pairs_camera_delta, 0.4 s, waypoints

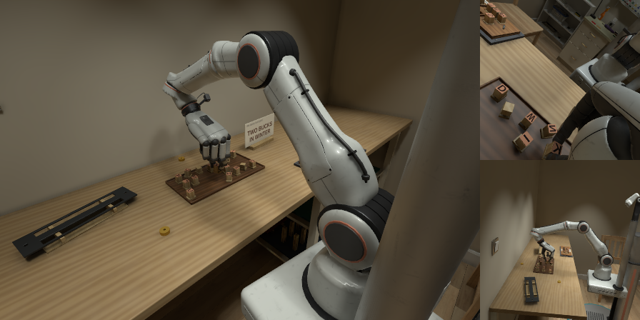R -82 16 854, 2 89 46, 78 27 -56, 3, tips 21 49 176, 22 83 178, 9 62 94, -14 57 83, -31 57 75. Base. Camera 1264, -2 -89 -46

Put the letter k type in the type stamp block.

position x=+67 y=-38 z=+5 rotation rx=-0.2 ry=-13.6 rz=-7.1 grip=-3 thumb thumb_x=+2 thumb_y=+12 thumb_z=-4 index index_x=+2 index_y=-13 index_z=-4 middle middle_x=+0 middle_y=+2 middle_z=-5 ring ring_x=-1 ring_y=+2 ring_z=-4 little little_x=+0 little_y=+1 little_z=-3 | base forward=+0 left=+0 turn_left=+0.0
